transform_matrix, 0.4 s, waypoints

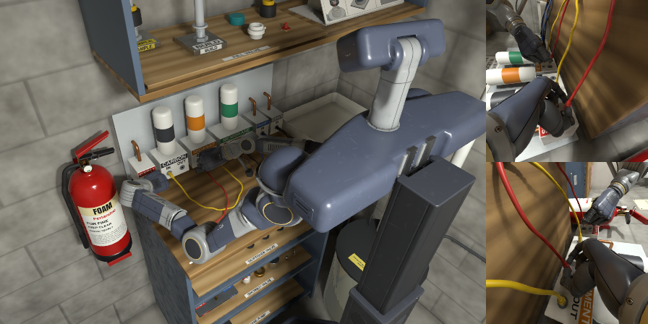R 665 92 67, 73 2 -68, -3 100 0, 1, tips 18 37 106, 18 61 108, 6 46 62, -10 44 56, -22 42 50. L 663 303 67, 73 -1 -69, 1 100 0, 2, tips 18 -34 107, 18 -57 108, 6 -45 63, -10 -44 56, -23 -42 51. Base. Camera -330 622 1040, 62 -45 -65, -58 -82 1
right matrix: -0.680 -0.032 0.732 0.665 -0.022 0.999 0.023 0.092 -0.733 -0.001 -0.681 0.067; gripper: 0.001; thumb: 0.018 0.037 0.106; index: 0.018 0.061 0.108; middle: 0.006 0.046 0.062; ring: -0.010 0.044 0.056; little: -0.022 0.042 0.050
left matrix: -0.686 0.014 0.728 0.663 0.010 1.000 -0.010 0.303 -0.728 0.000 -0.686 0.067; gripper: 0.002; thumb: 0.018 -0.034 0.107; index: 0.018 -0.057 0.108; middle: 0.006 -0.045 0.063; ring: -0.010 -0.044 0.056; little: -0.023 -0.042 0.051
base: 0.000 0.000 0.000

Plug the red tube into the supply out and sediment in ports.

right gripper: 0.000; thumb: 0.019 0.047 0.100; index: 0.020 0.052 0.103; little: -0.022 0.043 0.050
left matrix: -0.686 0.014 0.727 0.663 0.010 1.000 -0.010 0.303 -0.727 0.000 -0.686 0.067; gripper: 0.000; thumb: 0.018 -0.044 0.102; index: 0.020 -0.047 0.102; little: -0.022 -0.042 0.051
